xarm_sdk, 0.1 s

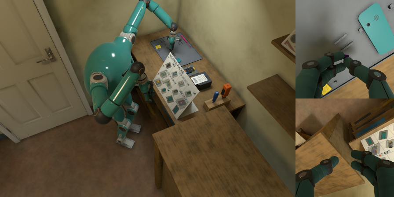R 391 -256 1236, 26 2 -97, -23 97 -4, 22, tips 0 -20 145, 12 19 146, -12 19 147. L 287 539 894, -2 -2 -100, 6 -100 2, 0, tips 0 6 145, 12 -9 147, -12 -5 146. Base. Camera 669 -943 2275, -23 53 -82, 93 35 -3
right.set_servo_cartesian([391.2, -255.7, 1236.2, -177.5, 14.9, -165.9])
right.set_gripper_position(148)
right.move_thumb(0.0, -20.0, 145.4)
right.move_index(11.5, 19.3, 146.1)
right.move_middle(-11.5, 19.0, 146.5)
left.set_servo_cartesian([286.8, 538.6, 894.3, 179.1, 1.4, 3.5])
left.set_gripper_position(0)
left.move_thumb(0.0, 6.0, 145.4)
left.move_index(11.5, -9.1, 146.7)
left.move_middle(-11.5, -5.0, 145.8)
base.move(0.0, 0.0, 0.0)

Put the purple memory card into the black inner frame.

right.set_servo_cartesian([391.2, -255.7, 1236.1, -177.5, 14.9, -165.9])
right.set_gripper_position(150)
right.move_thumb(0.0, -19.6, 145.5)
right.move_index(11.5, 18.7, 146.3)
right.move_middle(-11.5, 19.2, 146.6)
left.set_servo_cartesian([312.7, 518.0, 893.2, 179.6, 1.2, 16.4])
left.set_gripper_position(3)
left.move_thumb(0.0, 3.4, 144.3)
left.move_index(11.5, -4.9, 145.2)
left.move_middle(-11.5, -4.1, 145.5)
